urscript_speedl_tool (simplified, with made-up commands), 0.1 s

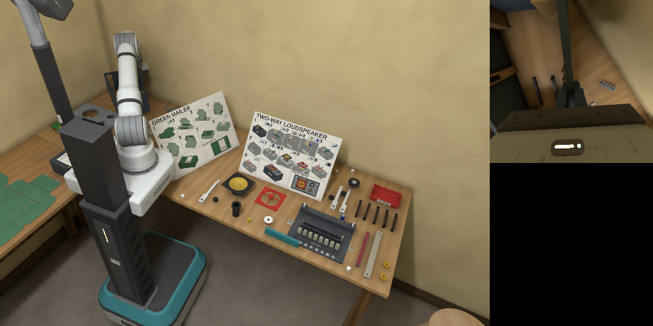R -534 1058 1754, 0 100 1, 89 -1 45, 10. Base. Camera 2012, 3 68 73, 100 -5 0

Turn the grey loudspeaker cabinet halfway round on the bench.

speedl(in_tool([0.061, 0.011, 0.003, 0.02, 0.01, -0.71]), a=5)
rq_move(255)
set_base([0.000, 0.000, 0.00])
